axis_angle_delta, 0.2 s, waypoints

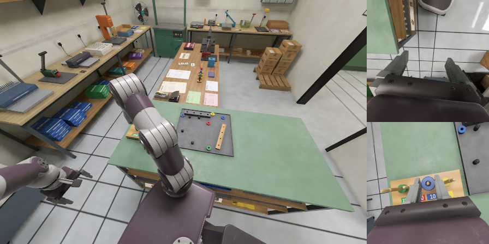R 415 -462 164, 14 -56 -82, -97 -24 0, 35. L 435 13 212, 0 0 -100, -11 99 0, 94. Base. Head -65 50. Camera -25 -71 802, 27 -58 -77, -90 -43 0

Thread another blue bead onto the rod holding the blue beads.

right position: 0.0 0.1 -3.5; rotation: -0.13 -0.59 0.80 0.1; gripper: 2.5
left position: 0.0 0.0 0.0
base: 0.0 0.0 0.0
